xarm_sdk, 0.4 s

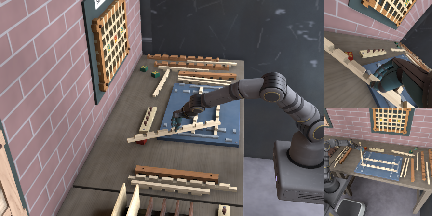R 611 -86 74, 22 11 -97, 47 -88 1, 12, tips 13 27 105, 18 51 105, 3 51 106. Base. Camera 408 1294 1072, 16 -83 -54, -99 -17 -2
arm.set_servo_cartesian([610.8, -85.8, 73.5, 179.7, -14.2, 28.0])
arm.set_gripper_position(123)
arm.move_thumb(13.0, 26.5, 104.9)
arm.move_index(17.8, 50.9, 105.3)
arm.move_middle(3.1, 50.7, 105.8)
base.move(0.0, 0.0, 0.0)

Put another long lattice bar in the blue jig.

arm.set_servo_cartesian([564.2, -180.8, 72.1, 179.9, -14.2, 49.1])
arm.set_gripper_position(0)
arm.move_thumb(13.0, 30.0, 103.7)
arm.move_index(17.7, 49.8, 105.1)
arm.move_middle(3.2, 49.1, 105.1)
base.move(0.0, -0.1, 0.0)
